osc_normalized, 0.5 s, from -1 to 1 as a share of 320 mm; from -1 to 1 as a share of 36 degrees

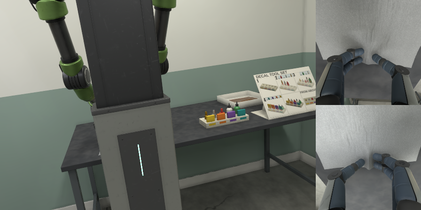R 418 -61 815, 2 0 -100, 100 -7 2, 18, tips 0 -17 142, 12 18 144, -12 19 145. L 432 144 815, 2 0 -100, -100 7 -2, 19, tips 0 17 142, 12 -18 145, -12 -20 145. Base. Camera -893 54 1331, 95 -18 -25, -21 -97 -12

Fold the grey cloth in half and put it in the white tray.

[0.000, 0.000, 0.000, 0.000, 0.000, 0.000, 0.73, 0.000, -0.019, 0.011, 0.000, 0.013, 0.005, 0.000, 0.012, 0.006, 0.000, 0.000, 0.000, 0.000, 0.000, 0.000, 0.68, 0.000, 0.020, 0.010, 0.000, -0.010, 0.007, 0.000, -0.012, 0.008, 0.000, 0.000, 0.000]
